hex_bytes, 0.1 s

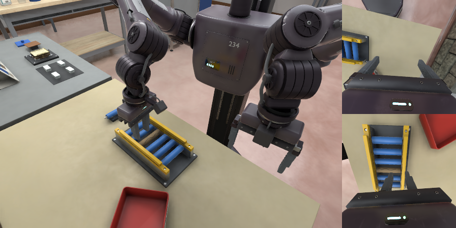R -88 447 424, 0 100 1, -59 1 -81, 32. L 206 385 292, 0 100 0, 81 0 -58, 110. Base. Camera 570, 1 66 75, 100 -1 0

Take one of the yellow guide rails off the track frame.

7F88288427F47E9859B49800800800800800800000800800800
